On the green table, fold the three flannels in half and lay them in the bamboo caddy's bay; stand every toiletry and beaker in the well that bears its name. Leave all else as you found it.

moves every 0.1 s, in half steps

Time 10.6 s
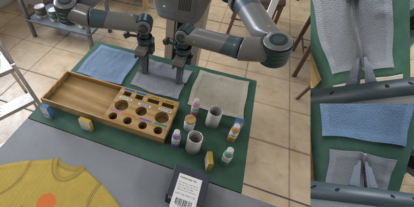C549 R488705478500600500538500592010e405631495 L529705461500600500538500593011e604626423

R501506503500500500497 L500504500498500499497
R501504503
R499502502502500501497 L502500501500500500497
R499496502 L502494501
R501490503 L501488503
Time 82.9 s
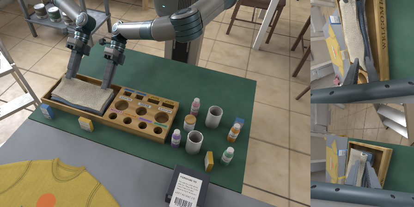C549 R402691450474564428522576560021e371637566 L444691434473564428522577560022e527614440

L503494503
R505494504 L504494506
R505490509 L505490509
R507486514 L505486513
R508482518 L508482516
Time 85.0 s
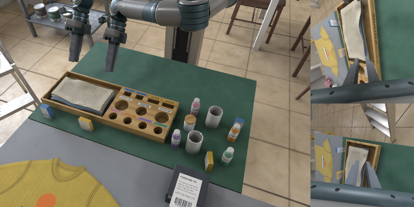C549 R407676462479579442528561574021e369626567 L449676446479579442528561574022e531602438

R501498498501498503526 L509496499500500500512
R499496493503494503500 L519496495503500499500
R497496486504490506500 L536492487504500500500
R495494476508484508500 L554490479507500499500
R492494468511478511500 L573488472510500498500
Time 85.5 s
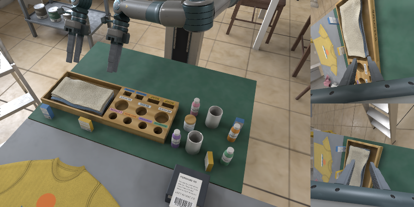C549 R406676460480580443522560577047e369626566 L454675445479580444528560575034e536602436

R488492460514472514500 L589486464513500495500
R488490456515468515500e504486458 L599484459513498495500
R487490453515466515500e506484455 L605482457516498494500
R485490453515466515500e506482455 L607480456516500494500
R484492454517466516500 L609482457516500494500
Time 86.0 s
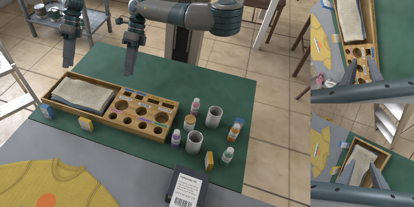C549 R403675451484584448498552585047e370623558 L473672436482586452530551581034e558599427

R483490454516466518500 L609482457515500495500
R483490452516466518500 L608482459515500495500e622492484
R485490453515466517500 L609482457516498494500e621490490
R485492453515466515500 L609482457514500493500e619494496
R484492454515466515500 L609484457514500493500e619500500
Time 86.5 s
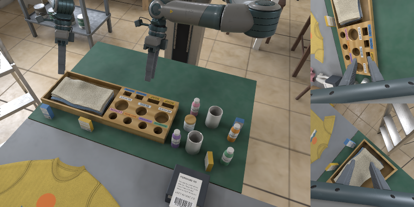C549 R399673441486588455471540587047e372620547 L496669427486591462532541586034e585597424

R484494454515466515500 L612486456516500494500e621504505
R484496454515466515500 L612490456516498494500e617506510
R485496453514464512500 L611490458515498495500e615508516
R484498454514464512500 L611492458515500495500e611510520
R486500455513466510500 L611494458515500495500e607514523
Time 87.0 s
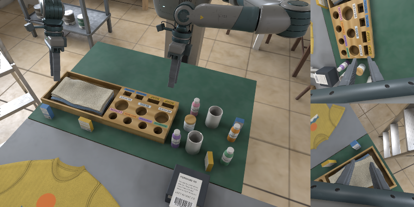C549 R396673431488592462446526580047e376618537 L519667417489595472533530590034e610598426

R486502455513466510500 L613496458516500494500e598514526
R488502456513466510500 L613500458514500493500e592516528
R486504455511466509500 L611502458514500493500e585516529
R487504458512466507500 L611502458513500495500e580516531
R485504457512466507500 L611502458513500495500
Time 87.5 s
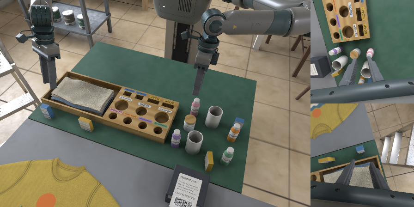C549 R393674421491594468426515566047e380616526 L542667408493598482534519592034e631601432

R485504457512464507500 L613502458514500493500
R487506458512464507500 L613502458516500494500
R485506457512466507500 L610500459516500494500
R487506458511466509500 L610500459513500495500
R485506459511466509500 L608502459513500495500e541506526
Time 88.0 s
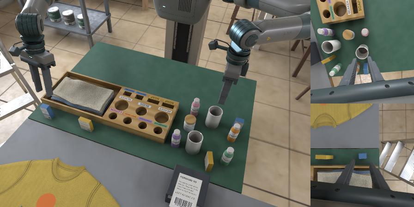C549 R390676411494597475411506545047e388616513 L565668399497600493535507593034e645605439

R487514464510470508500 L601508462511498494500
R490528472508476506500 L585518468509498495500
R492542482505484504500 L566530478506500496500
R495552491 L543538485
R496552498 L525538491
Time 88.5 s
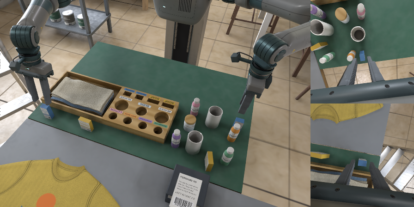C549 R388682405494598480405500530047e394618504 L582672393499600500535500594034e651607443

R498548504 L514534497
R498542504500500500500 L506530500
R499536502 L502526501
R501532503 L500522500
R501528503 L501518503
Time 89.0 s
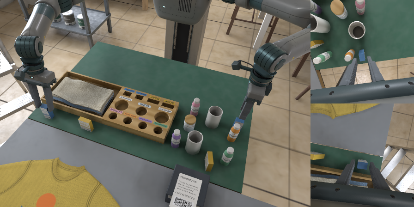C549 R388692405494598480405500530047e395623504 L584679392500600500535500594034e652610444

R499522502 L501514503
R498516504 L499510502
R498510504 L499506502
hold
R501502503
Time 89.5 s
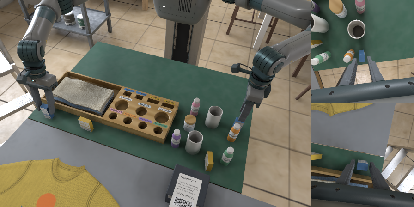C549 R387695405494598480405500530047e395625504 L584682392500600500535500594034e652611444

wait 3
R499498502
hold
L497496503
hold
hold
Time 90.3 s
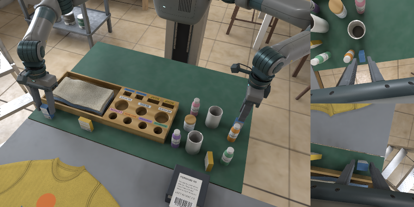C549 R388695405494598480405500530047e395625504 L584682392500600500535500594034e652611444

L498498504
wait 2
L499498502
R501498503500500500497
hold
R501498503500500500497
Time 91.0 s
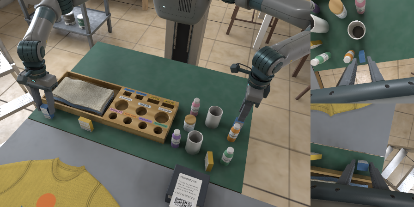C549 R388695405494598480405500530041e395625504 L584682392500600500535500594034e652611444

hold
R498498504500500500497
hold
R499498502500500500497
hold
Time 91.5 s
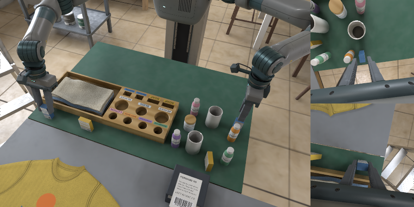C549 R387695405494598481405500530035e395625504 L584682392500600500535500594034e652611444

R501498503500500500497
hold
R501498503500500500497
hold
R499498502500500500497
hold
R498498504498500499497
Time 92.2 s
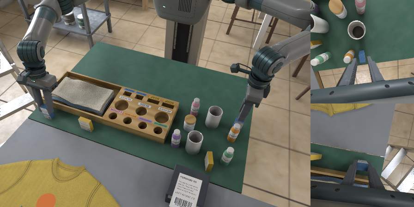C549 R388695405494598481405500530031e395625504 L584682392500600500535500594034e652611444

hold
hold
R501498503
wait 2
R501494503
R499492502
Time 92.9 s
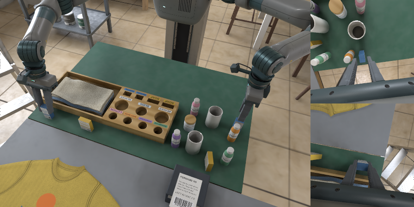C549 R388695405494598480405500530031e395625504 L584682392500600500535500594034e652611444

R499486502
R499480502
R501464503
R500450504
R500438504
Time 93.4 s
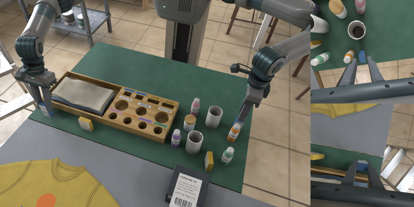C549 R388690405494598480405500530031e395622504 L584682392500600500535500594034e652611444

R501432503
R505432504
R513432505
R536446513
R559462520
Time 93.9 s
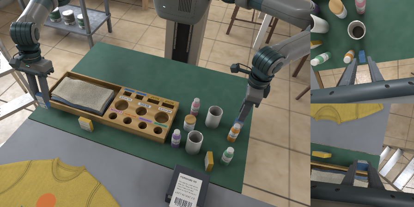C549 R390677406494598480405500530031e394616505 L584682392500600500535500594034e652611444

R577480528502502501500
R586492532
R591496532500502500500
R591498532
R591498532
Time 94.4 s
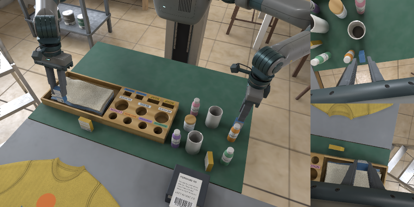C549 R407675412493598480405500531031e392614508 L584682392500600500535500594034e652611443

R591498532501502498500e503492497
R591498532
R591498532501502498500
R591500532
R591500532
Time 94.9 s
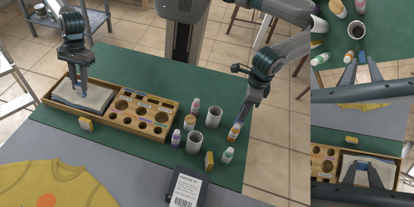C549 R426675418493598480405500532031e392612507 L584682392500600500535500594034e652611443

R591498532501502498500
R591498532
R591498532
R591498532
R591498532501502498500
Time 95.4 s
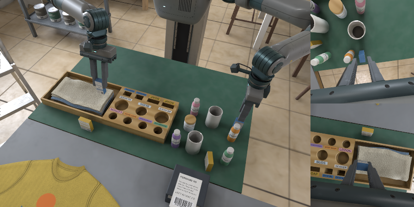C549 R445675424493598480406500533031e396612503 L584682392500600500535500594034e652611443

R591498532
R589498531
R587500530500502500500
R577510528
R563522524
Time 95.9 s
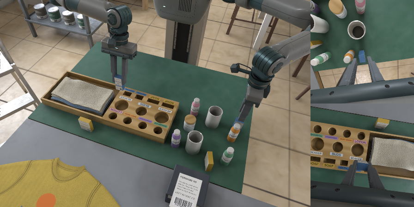C549 R464675429493598480406500535031e403611496 L584682392500600500535500594034e652611443

R539532516
R520536509
R507534505
R503528503
R500522504
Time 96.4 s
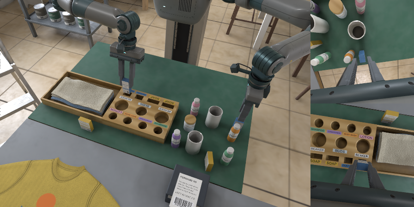C549 R469682431493598480406500535031e405615494 L584682392500600500535500594034e652611443

R498516504
hold
hold
hold
R499498502
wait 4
R497498503
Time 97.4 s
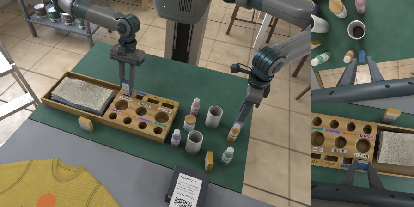C549 R469685431493598481406500535031e405617494 L584682392500600500535500594034e652611443

hold
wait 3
R499500502
hold
R499504502
R499508502
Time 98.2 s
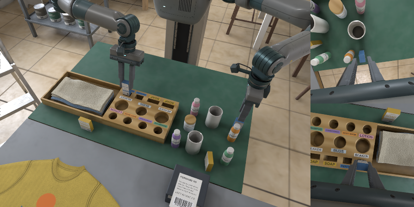C549 R469685431493598481406500535031e405617494 L584682392500600500535500594034e652611443

R499510502
R499512502
hold
hold
hold
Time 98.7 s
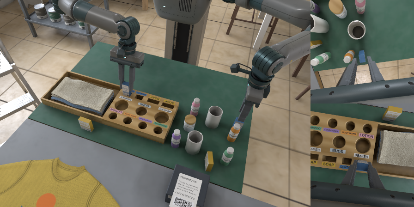C549 R469687431493598480406500535031e405618494 L584682392500600500535500594034e652611443

hold
R501502503
R501506503
R499512502
R499516502
R498518504
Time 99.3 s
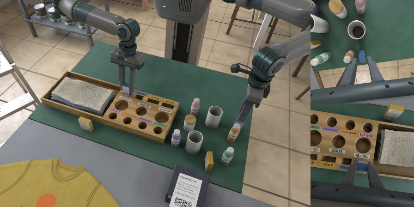C549 R469689431493598481406500535031e405620494 L584682392500600500535500594034e652611443

R498518504
R499516502
R499512502
hold
hold
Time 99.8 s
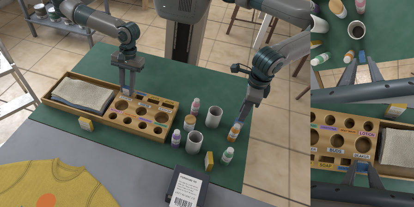C549 R469692431493598480406500535031e405622494 L584682392500600500535500594034e652611443

hold
R499500502500500500535
hold
hold
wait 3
R498490504
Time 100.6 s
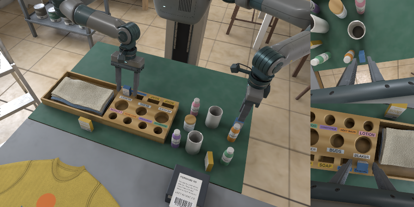C549 R469693431493598481406500535066e405622494 L584682392500600500535500594034e652611443

R498482504
R499470502
R499460502
R497448501
R493440495
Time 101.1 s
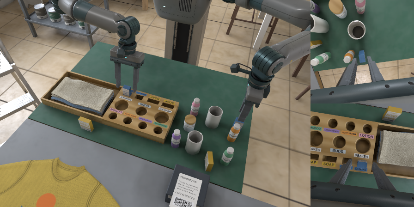C549 R469685431493598481406500535066e405618494 L584682392500600500535500594034e652611443

R476448479
R457464458
R438484441
R431496432500502500500
R426502428
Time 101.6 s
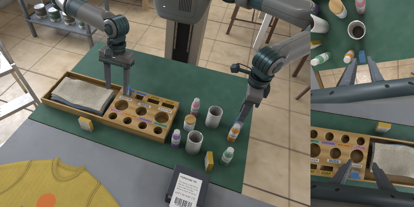C549 R459680421493598481406500535066e404615495 L584682392500600500535500594034e652611443

R426504428
R426506428497502501500
R426506428
R427506426497502501500
R427506426
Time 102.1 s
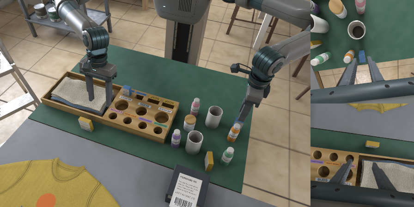C549 R444682405493598481407500536066e406616493 L584682392500600500535500594034e652611443

R427506426497502501500
R430508429
R440518440497502501500
R454530455
R471538475
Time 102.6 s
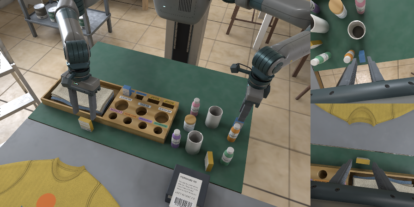C549 R431686392493598481407500537066e413619487 L584682392500600500535500594034e652611443

R486540488
R494540498
R499538502
R499536502
R499530502
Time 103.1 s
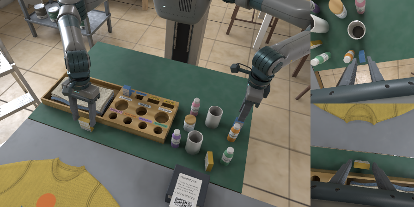C549 R430694391492598481407500537066e414623487 L584682392500600500535500594034e652611444

R499522502
R500516504
hold
R498504504
R499500502
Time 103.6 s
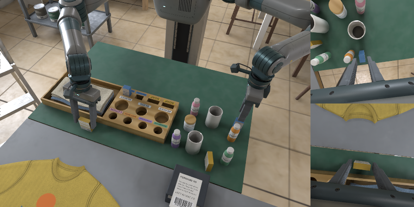C549 R430697391492598480407500537066e414625487 L584682392500600500535500594034e652611444

hold
hold
hold
R498498504500500500497
hold
R498498504500500500497
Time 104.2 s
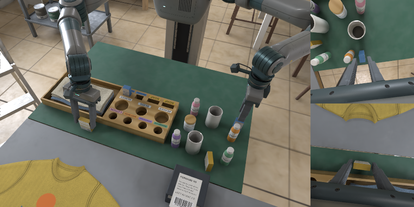C549 R430697391492598481407500537060e414625487 L584682392500600500535500594034e652611443

hold
R499498502500500500497
hold
R501498503500500500497
hold
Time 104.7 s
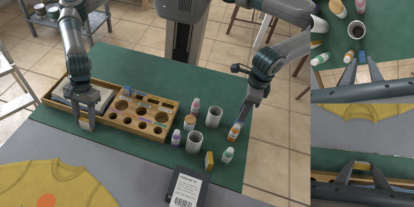C549 R430697391492598481407500537054e415625486 L584682392500600500535500594034e652611443

R498498504500500500497
hold
R499498502500500500497
hold
R499498502500500500497
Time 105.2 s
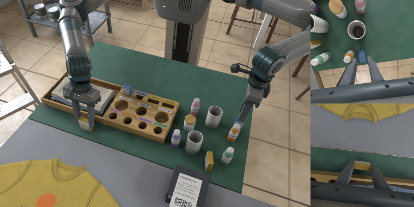C549 R430697391492598481407499537049e415625486 L584682392500600500535500594034e652611443

hold
R499498502498500499497
hold
hold
R500498504500500500500
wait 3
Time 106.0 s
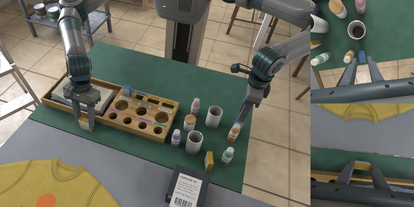C549 R430697391492598481407500537049e415625486 L584682392500600500535500594034e652611443

hold
R499494502
R499490502
R499484502
R498478504
R498462504
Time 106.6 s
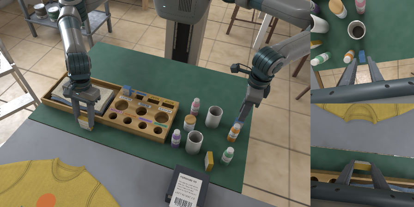C549 R430695391492598481407500537049e414624486 L584682392500600500535500594034e652611443

R498446504
R499432502
R503428503
R518434510
R537442520
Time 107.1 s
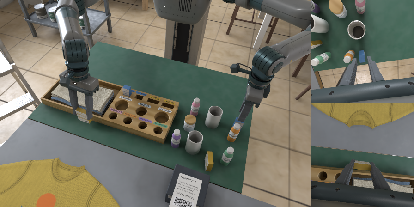C549 R431682391492598481407500537049e414618487 L584682392500600500535500594034e652611444

R559460529
R576476536
R587490541
R590498544500498500500
R592500545
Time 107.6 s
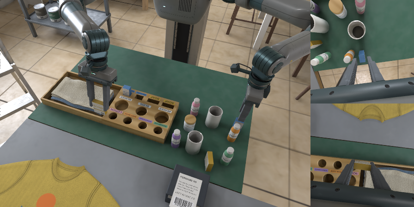C549 R448678398491598480407499537049e413615487 L584682392500600500535500594034e652611443

R593498543501498498500
R593498543
R593498543
R592498545
R590498544500498500500
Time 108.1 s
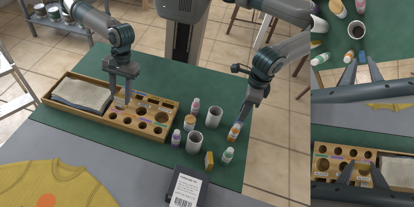C549 R467679407492598480407500537049e416614485 L584682392500600500535500594034e652611443

R593498543
R591498542e538490477
R591498542e541494476
R591498542e546496474
R591502542501498498500e542502477
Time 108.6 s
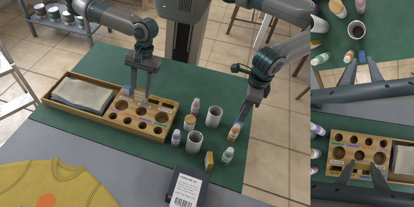C549 R487679415492598480407500536049e423613481 L584682392500600500535500594034e652611443

R583506539
R563518531
R540528523
R521532513
R508530508
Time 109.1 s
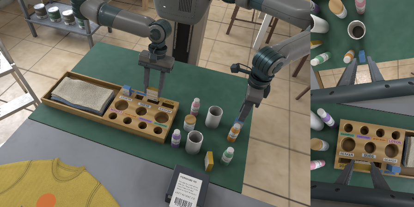C549 R497683420492598480406500535049e430615477 L584682392500600500535500594034e652611443

R501522503
R500516504
R499508502
hold
R499500502
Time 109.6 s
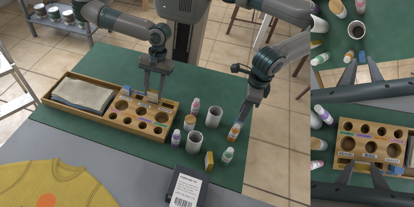C549 R498687420493598480406500535049e430617477 L584682392500600500535500594034e652611443

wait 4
R498498504
R498502504
R498506504
R498510504
R499510502
R499508502
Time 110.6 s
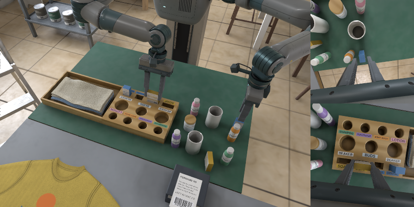C549 R498688420493598480406500535049e430618477 L584682392500600500535500594034e652611443

hold
hold
hold
R498500504
R498504504
R499510502
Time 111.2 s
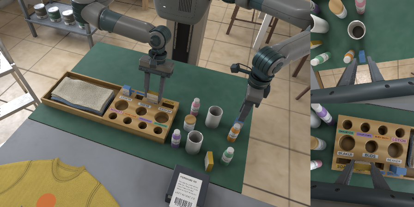C549 R498689420493598480406500535049e430619477 L584682392500600500535500594034e652611443

R499516502
R499518502
R498518504
R498514504
R499510502
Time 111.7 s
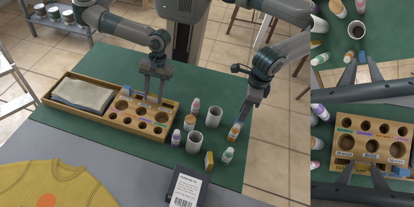C549 R498693421493598480406500535049e430621477 L584682392500600500535500594034e652611443

R499506502
hold
hold
hold
R499498502500500500517
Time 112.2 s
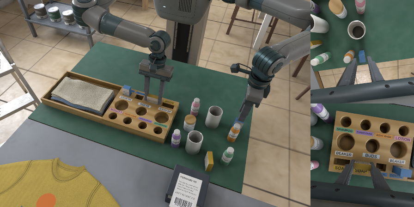C549 R498694420493598480406500535049e430622477 L584682392500600500535500594034e652611443

hold
hold
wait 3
R500490504
R500482504
R500468504
